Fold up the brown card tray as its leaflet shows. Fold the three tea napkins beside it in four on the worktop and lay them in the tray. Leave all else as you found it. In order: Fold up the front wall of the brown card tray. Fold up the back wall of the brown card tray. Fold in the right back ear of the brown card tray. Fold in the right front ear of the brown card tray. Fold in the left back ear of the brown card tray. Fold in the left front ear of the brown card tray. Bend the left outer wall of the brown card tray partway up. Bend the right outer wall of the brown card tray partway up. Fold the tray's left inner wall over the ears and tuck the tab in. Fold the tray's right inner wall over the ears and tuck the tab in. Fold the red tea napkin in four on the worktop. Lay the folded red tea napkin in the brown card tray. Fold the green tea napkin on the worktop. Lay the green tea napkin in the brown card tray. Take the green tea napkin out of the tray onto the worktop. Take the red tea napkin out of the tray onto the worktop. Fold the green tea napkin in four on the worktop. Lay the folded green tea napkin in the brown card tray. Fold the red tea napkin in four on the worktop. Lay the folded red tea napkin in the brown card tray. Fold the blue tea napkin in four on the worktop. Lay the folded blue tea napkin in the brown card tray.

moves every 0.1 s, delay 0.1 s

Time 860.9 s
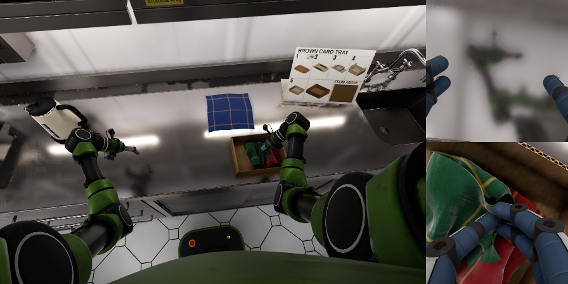C561 R566721367489597522579495562000t500492647i512505648m488504648e561651284 L393710349497599517598500518100t500559646i512442647m488442647e425651264

Rt500533478i500474484m500473484
Ri500474485m500474485
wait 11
R499496499500502500500
R498493499500504500500
R496489499500506501500
R495487498499507502500
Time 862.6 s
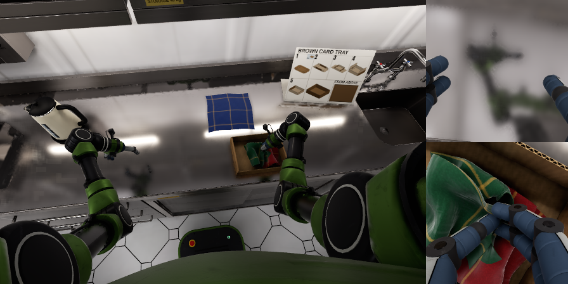C561 R566720367489597522580495560000t500494646i512503647m488503647e561652284 L393710349497599517598500518100t500559646i512442647m488442647e425651264

R494485498499508502500m500475485
R494483498499508503500
R494483498500508503500
R494484498500508503500
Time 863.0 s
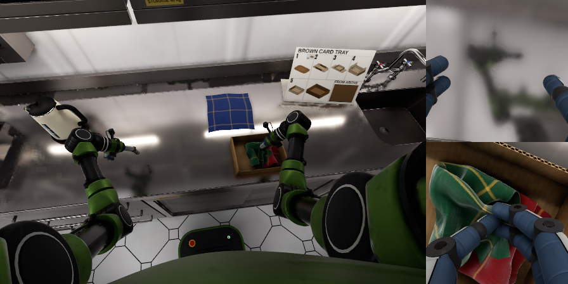C561 R564716367489597522584497554000t500494646i512503647m488503647e560652282 L393710349497599517598500518100t500559646i512442647m488442647e425651264

R495486498500507502500
R496488499500506501500t500530480
R497492499500504501500
hold
